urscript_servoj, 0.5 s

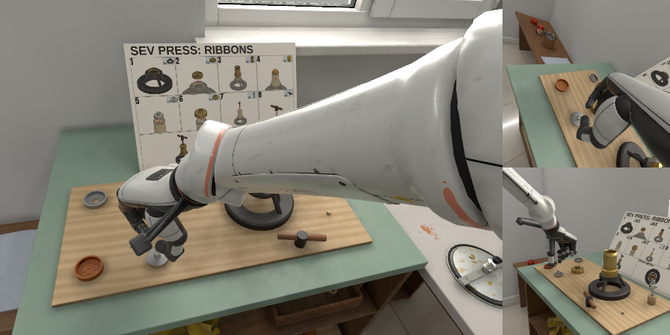R joints -4 28 103 35 21 -60, 708 114 62, 0 0 -100, 91 41 0, 9, tips 24 45 154, 25 88 157, 9 61 106, -14 57 94, -31 55 85. Torso joints 456. Camera 343 163 559, 64 -40 -65, -46 -88 10
servoj([-0.0737, 0.4826, 1.7972, 0.6153, 0.3704, -1.0548])
rq_move(239)
set_thumb([0.024, 0.045, 0.154])
set_index([0.025, 0.088, 0.157])
set_middle([0.009, 0.061, 0.106])
set_ring([-0.014, 0.057, 0.094])
set_little([-0.031, 0.055, 0.085])
set_torso([0.456])

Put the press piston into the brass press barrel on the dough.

servoj([-0.0742, 0.5452, 1.8087, 0.8030, 0.3100, -1.2198])
set_ring([-0.014, 0.056, 0.094])
set_little([-0.030, 0.056, 0.084])
